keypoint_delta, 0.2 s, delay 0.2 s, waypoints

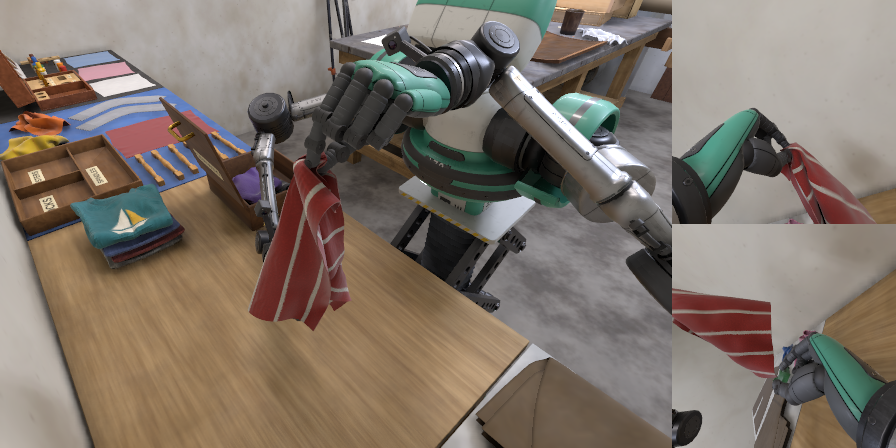R -27 470 394, 82 -20 -53, -54 3 -84, 7, tips 15 31 124, 16 63 125, 6 43 75, -10 40 66, -21 39 60. L -14 180 320, -61 68 -40, 47 72 52, 0, tips 15 -41 122, 17 -55 124, 7 -45 63, -10 -43 56, -22 -42 51. Base. Camera 641, 0 63 78, 100 0 0

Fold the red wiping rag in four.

R515492492502500503497501495t500500500i500500499m499500500r500500501l500500500 L500499499500502502500502502t507462476i508535476m500500500r500500500l501500501 B500500500
